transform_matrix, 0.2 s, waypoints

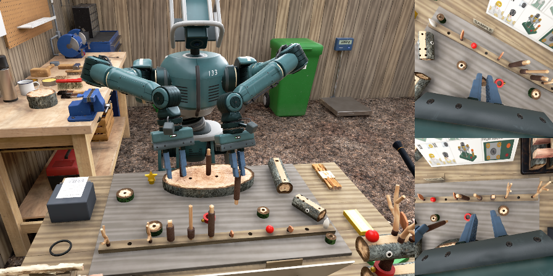R 599 -106 1065, 34 8 -94, 19 -98 -1, 30. L 560 80 1028, 40 10 -91, 25 -97 1, 11. Base. Camera 1350 -120 1556, -88 12 -46, 13 99 1
right matrix: 0.920 0.189 0.343 0.599 0.172 -0.982 0.079 -0.106 0.352 -0.014 -0.936 1.065; gripper: 0.030
left matrix: 0.879 0.252 0.405 0.560 0.234 -0.968 0.096 0.080 0.416 0.011 -0.909 1.028; gripper: 0.011
base: 0.000 0.000 0.000

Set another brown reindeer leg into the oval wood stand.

right matrix: 0.918 0.178 0.355 0.598 0.162 -0.984 0.074 -0.105 0.363 -0.010 -0.932 1.066
left matrix: 0.884 0.253 0.393 0.468 0.231 -0.967 0.104 0.061 0.406 -0.001 -0.914 1.036; gripper: 0.000
